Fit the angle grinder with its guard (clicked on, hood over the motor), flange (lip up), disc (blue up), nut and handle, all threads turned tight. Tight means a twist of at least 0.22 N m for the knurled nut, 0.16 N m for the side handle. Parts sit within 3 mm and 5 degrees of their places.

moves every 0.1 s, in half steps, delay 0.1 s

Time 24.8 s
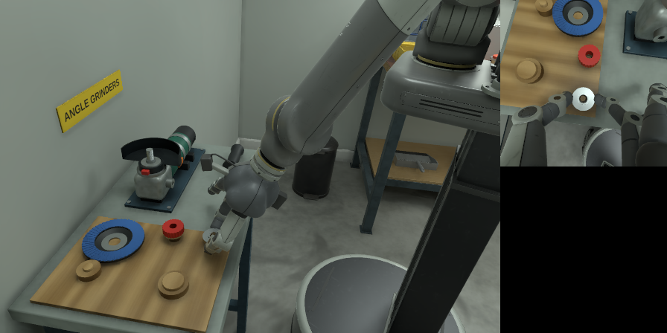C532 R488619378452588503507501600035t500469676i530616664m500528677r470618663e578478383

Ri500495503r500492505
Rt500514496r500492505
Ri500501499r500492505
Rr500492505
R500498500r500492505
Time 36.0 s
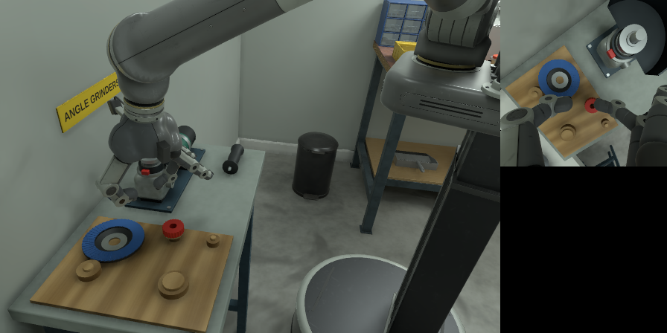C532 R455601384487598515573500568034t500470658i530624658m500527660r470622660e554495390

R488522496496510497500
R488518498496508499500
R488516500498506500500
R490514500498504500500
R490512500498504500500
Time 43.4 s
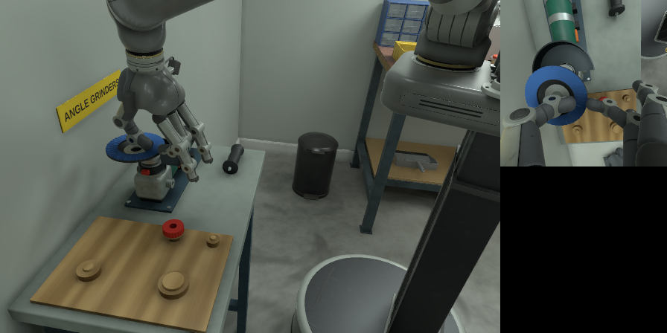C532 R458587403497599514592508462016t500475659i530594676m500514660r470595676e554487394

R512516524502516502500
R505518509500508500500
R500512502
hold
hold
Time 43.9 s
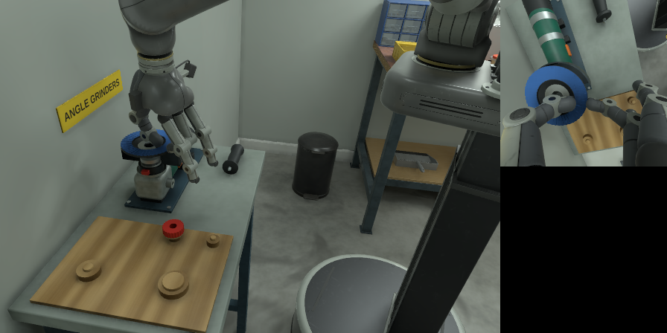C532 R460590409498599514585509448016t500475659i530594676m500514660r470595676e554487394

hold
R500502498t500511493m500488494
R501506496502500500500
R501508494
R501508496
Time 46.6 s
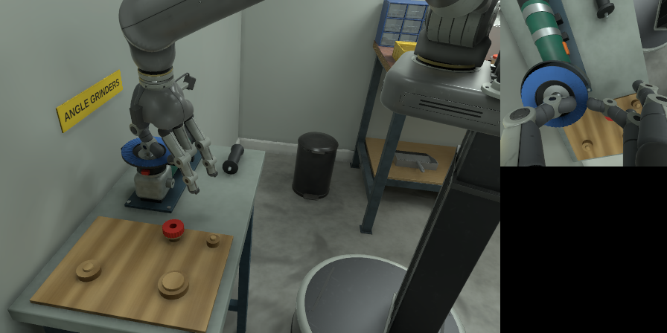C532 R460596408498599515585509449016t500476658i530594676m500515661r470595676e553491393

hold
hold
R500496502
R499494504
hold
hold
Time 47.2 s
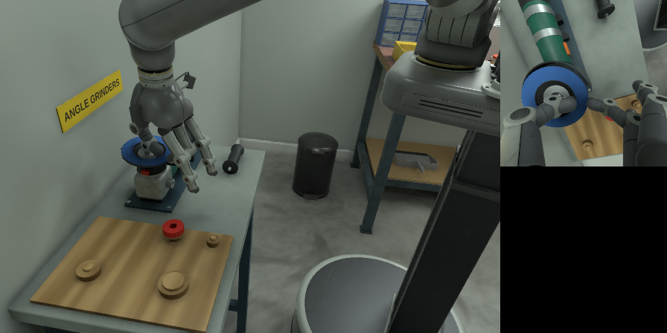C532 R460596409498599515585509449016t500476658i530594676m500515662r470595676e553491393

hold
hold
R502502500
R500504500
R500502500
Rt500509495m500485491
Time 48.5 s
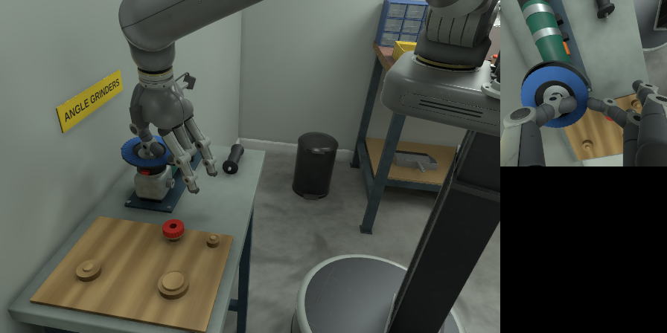C532 R460596408498599515585509449016t500476658i530594676m500515662r470595676e553491393

hold
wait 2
R500502502
hold
R500502500
hold
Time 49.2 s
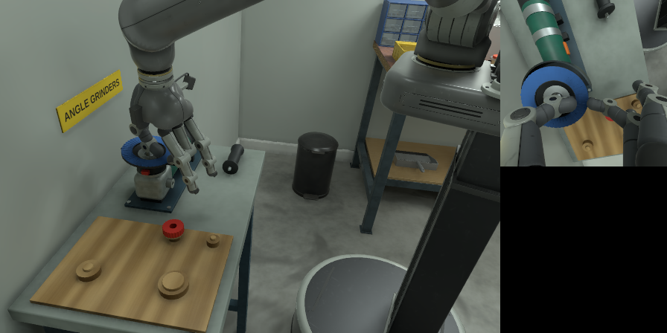C532 R460596408498599515585509449016t500476658i530594676m500515662r470595676e553491393

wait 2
Rt500504498m500492496
Rt500499500m500499500
Rt500498500m500502500
Rt500497500m500503500
Rt500496500m500505500
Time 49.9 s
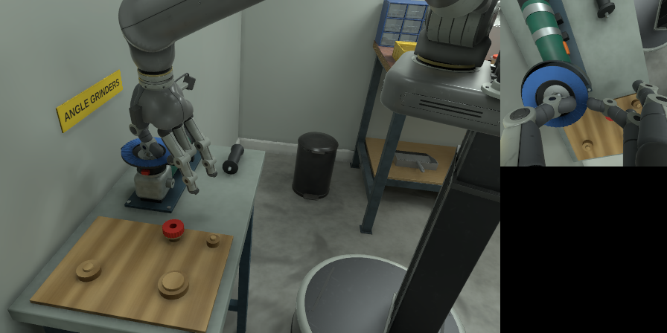C532 R460596408498599515585509449017t500475658i530594676m500516662r470595676e553491393

Rt500493500i500509496m500510499r500509496
Ri500519490m500507499r500519490
Ri500520489r500520488
R500500502500500498500i500516489m500501499r500516489
Ri500511491r500513490
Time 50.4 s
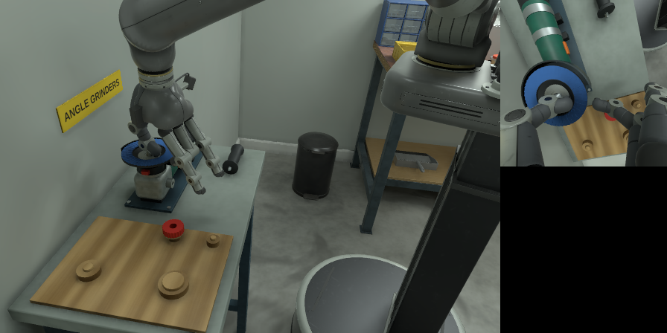C532 R460596408498599515585509449032t500469657i530614666m500525661r470613666e553491393

Ri500505496r500509493
Rt500500501r500506495
hold
R500502500500500500500i500505496
Ri500505496
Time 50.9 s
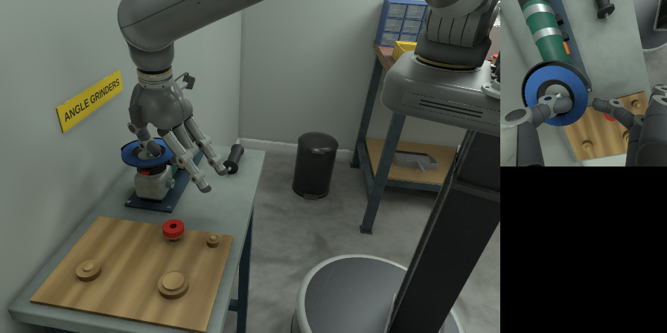C532 R460596408499599516585509449032t500470657i530620661m500524660r470624658e553491393

R502502500t500500501
R502498500
R500492500t500501501
R500480500
R500468500t500503500
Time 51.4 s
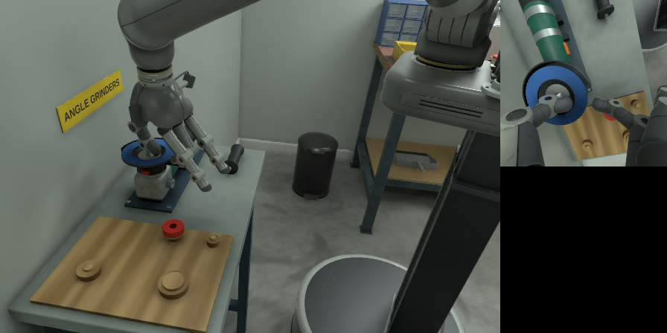C532 R460595408499599516585509449031t500470658i530624657m500524660r470624657e553491393

R502466500t500504500
R502476500
R500486500
hold
hold
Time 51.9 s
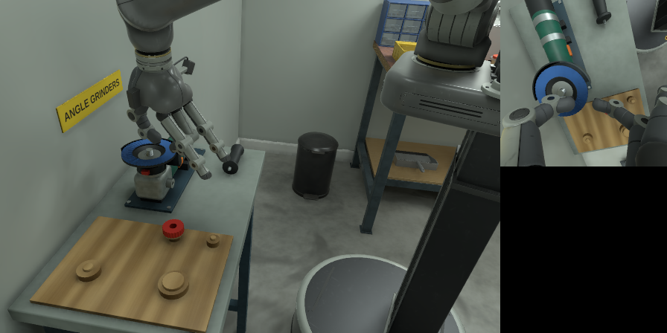C532 R460588408499599516585509449028t500474658i530625657m500524660r470624657e554487394

hold
R503500494500494500500t500491500m500509500
R504498488500488498500t500489500m500510500
R506502479502480498500
R507506473505470497500
R510510467505460497500
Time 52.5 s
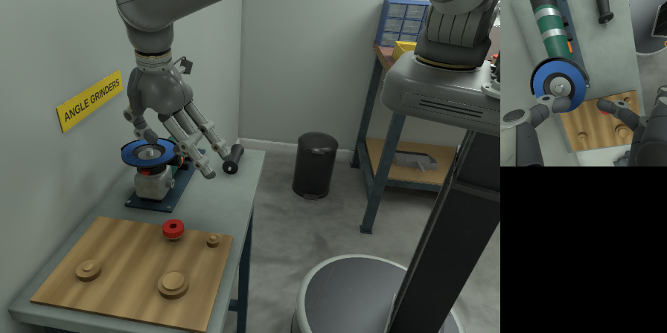C532 R461588406498599516590509457045t500465658i530625657m500533660r470624657e555487393

R510512467505454497500
R511514469507452497500
R509514473507452497500
R509514473507452497500
R509514473507452497500
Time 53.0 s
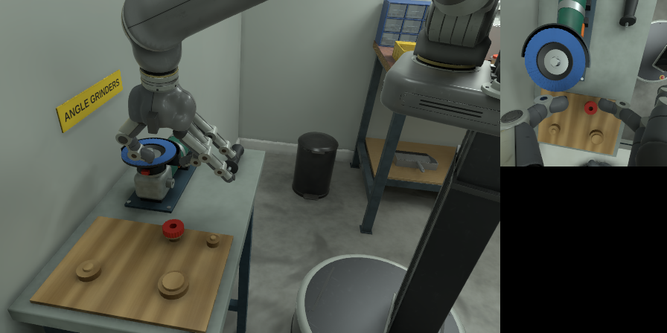C532 R463592397494598520600507499048t500463658i530625657m500534660r470624657e559488389

R508514475506452499500
R508514475506452501500
R508514477506452501500
R508516477506450501500
R508518477508452501500
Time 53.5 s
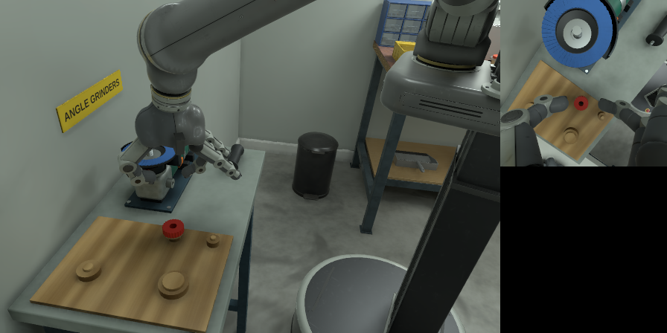C532 R465596390485597521589504545048t500463658i530625657m500534660r470624657e565488385

R510520477508452501500
R510524477506452503500
R508526479505454505500
R507528483506458503500
R506528487504466503500
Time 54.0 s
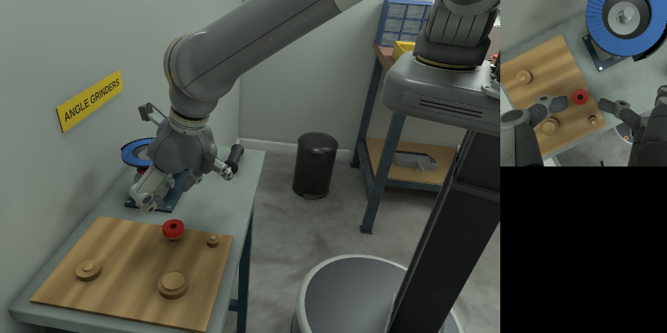C532 R467602383474595518559501581048t500463658i530625657m500534660r470624657e570487382

R503522492502476502500
R503514496502486502500
R500506500500494502500
hold
hold
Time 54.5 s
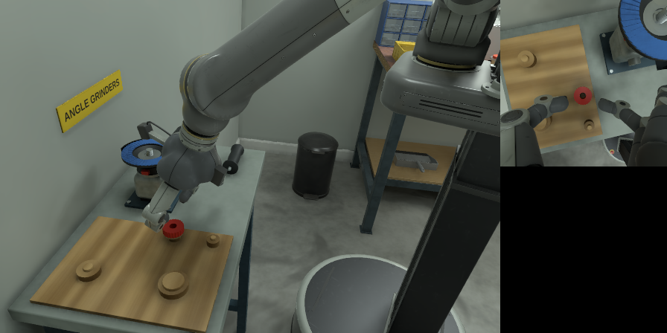C532 R468608381469594514541500591048t500463658i530625657m500534660r470624657e570487382

hold
R500512500
R498526502
R494544501
R494556501
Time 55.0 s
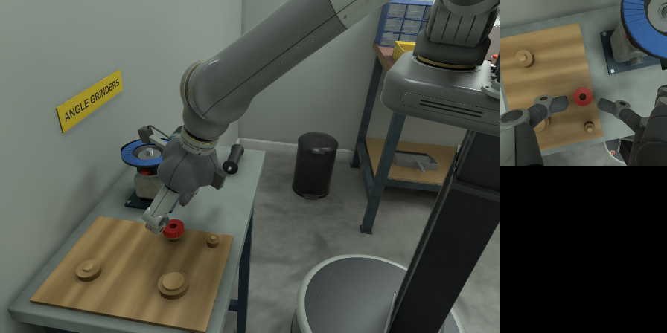C532 R468610381469594514541500591048t500463658i530625657m500534660r470624657e569488382

R496548501
R500532502500500500500
R502514500
hold
hold
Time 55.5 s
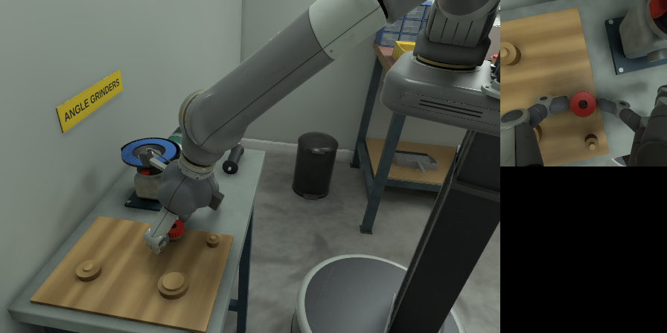C532 R467621382469594514541500591048t500463658i530625657m500534660r470624657e566496381

hold
Rt500508500m500492500
Rt500512500m500488500
Rm500488500
Rt500501499m500499499
Rt500502497i500497502m500494496r500498502
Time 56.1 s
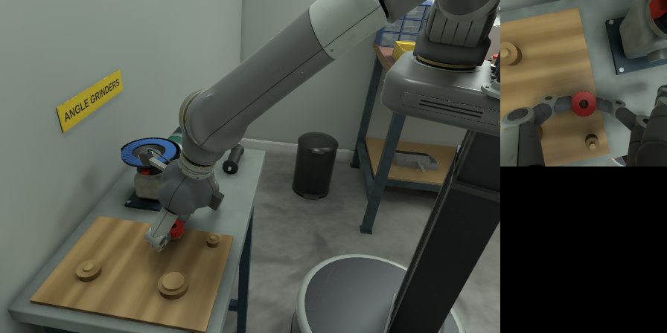C532 R467621381469594514541500591036t500470659i530625657m500529662r470624657e566495381

Rt500505496i500494505m500489493r500493506
Rt500508496i500493506m500485493
Ri500492506m500487495r500492506
Rt500508497i500492506m500487495r500492506
Ri500492506r500492506
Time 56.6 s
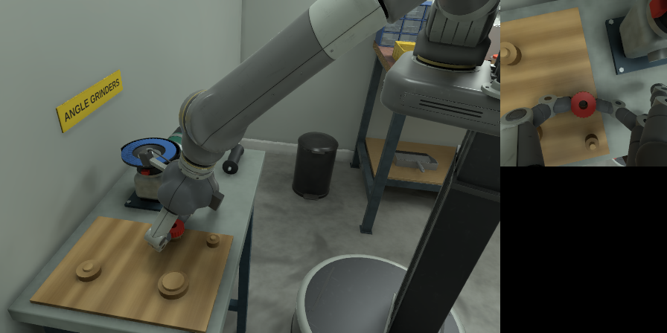C532 R467621382469594514541500591035t500469657i530616664m500527659r470616664e566495381

Ri500492505r500492505
R500498500i500492505r500492505
R500492500i500492505r500492505
R500484500i500492505r500492505
R508468501500498500500i500492504r500493504
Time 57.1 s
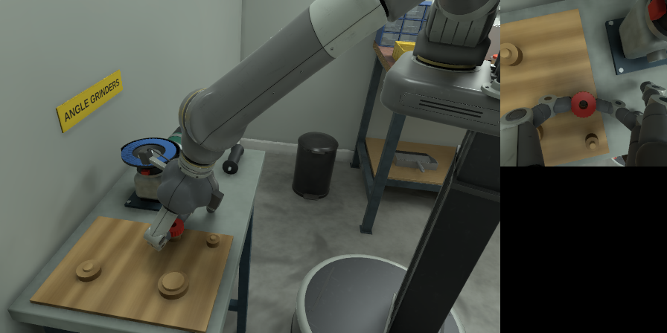C532 R467621381469594514541500591035t500470657i530605671m500527659r470605671e566495381

R520448503500494500500
R527426507500488500500
R528412513500484500500i500497501r500498501
R522406524500480498500
R514408537500476498500
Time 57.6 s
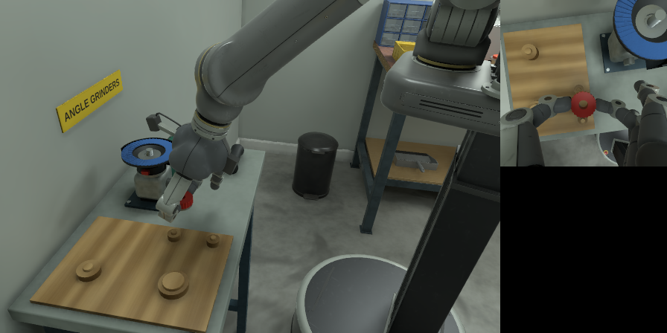C532 R472602383467594510531500595035t500470657i530596676m500527659r470598675e573480384

R502416551500476498500e505418566
R485426564500476500500e490430573
R465444573500474500500e473448577
R452466579500474498500e455470574
R439490577500476498500e442490567
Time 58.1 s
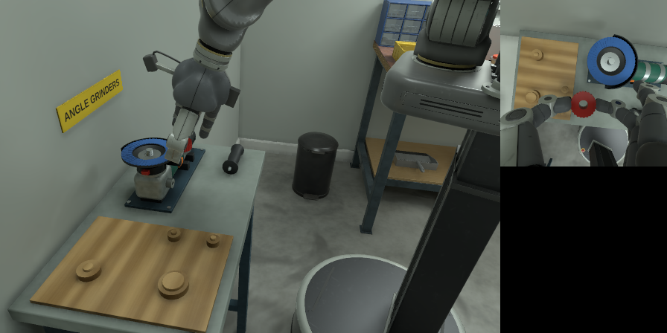C532 R468582400466594502506500600035t500470657i530595676m500527659r470598675e573459403

R430514567500480500500e429512559
R433532552500482500500
R442542533500486500500
R459540517500492502500
R479530507
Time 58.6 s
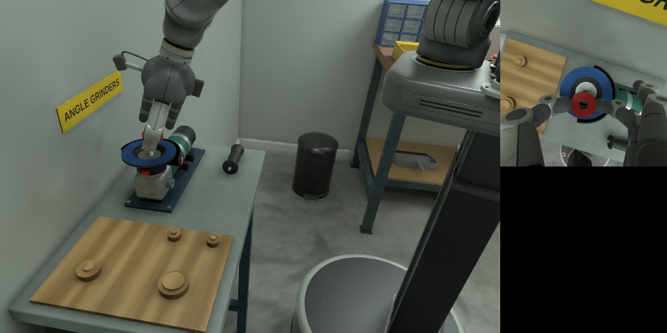C532 R451589414467594497489500599035t500470657i530595676m500527659r470598676e555463417

R494518501
hold
hold
R500498500500498500500
hold
